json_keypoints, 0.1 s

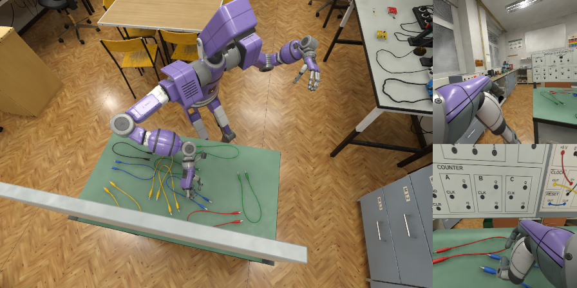R 457 -405 67, 56 8 -82, 34 -93 14, 10, tips 17 29 106, 18 65 108, 6 44 74, -10 41 66. L 377 344 227, 21 -62 -75, -88 21 -42, 96, tips 15 12 123, 21 -106 124, 4 -106 125, -13 -107 122. Base. Camera 748 -471 1018, -41 27 -87, 61 79 -4
{"right": {"points": [389.1, -414.3, 165.4, 451.5, -390.9, 64.5, 461.7, -418.6, 68.8], "thumb": [17.4, 29.4, 106.4], "index": [17.7, 64.6, 107.9], "middle": [6.2, 43.8, 74.0], "ring": [-10.3, 40.7, 66.1]}, "left": {"points": [351.3, 418.5, 316.8, 325.8, 355.8, 201.9, 428.0, 331.5, 251.1], "thumb": [15.0, 12.0, 123.1], "index": [21.1, -105.7, 124.2], "middle": [4.0, -106.2, 125.3], "ring": [-12.5, -106.9, 121.5]}, "base": [0.0, 0.0, 0.000]}

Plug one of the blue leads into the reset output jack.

{"right": {"points": [407.4, -405.7, 139.6, 469.6, -381.9, 38.7, 479.9, -409.1, 42.9], "thumb": [17.4, 29.3, 106.4], "index": [17.9, 64.6, 107.9], "middle": [6.2, 43.4, 74.7], "ring": [-10.3, 40.8, 66.1]}, "left": {"points": [351.0, 418.7, 316.8, 325.5, 355.9, 202.0, 427.7, 331.6, 251.2]}}
